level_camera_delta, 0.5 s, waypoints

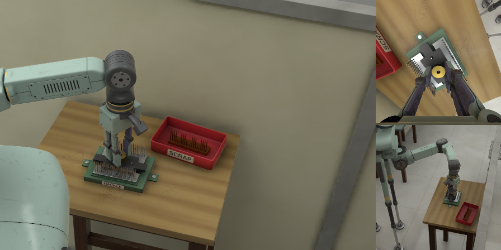R -94 1002 1065, 0 100 0, -72 0 -70, 28. Base. Camera 1065, 5 65 76, 100 -7 0

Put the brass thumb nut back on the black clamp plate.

R500500499499628500490 B500500500
